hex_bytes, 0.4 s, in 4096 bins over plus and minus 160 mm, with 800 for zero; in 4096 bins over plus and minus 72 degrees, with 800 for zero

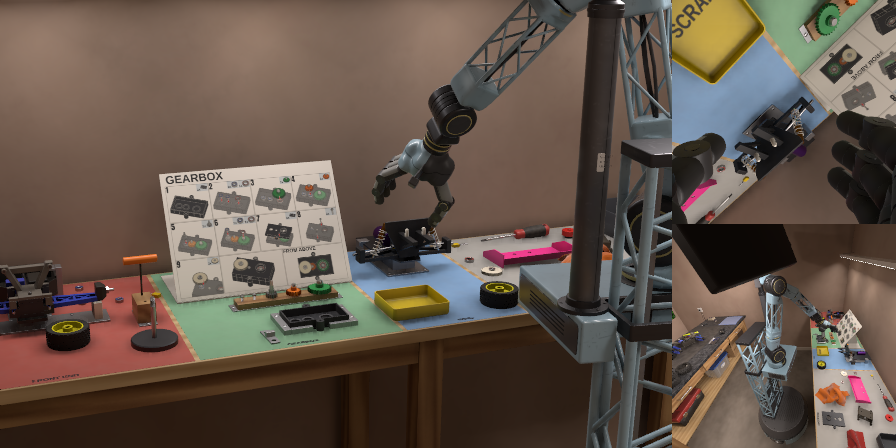R 163 613 2187, -27 83 48, -84 -45 31, 101, tips 0 -68 176, 30 56 178, 0 56 178, -30 56 178. Base. Camera 1720, 0 29 96, 100 0 0

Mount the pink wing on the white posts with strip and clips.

4A16B49DE8D8850AC58BE80089380280074B7FF80074B7FF80074B7FF800800800
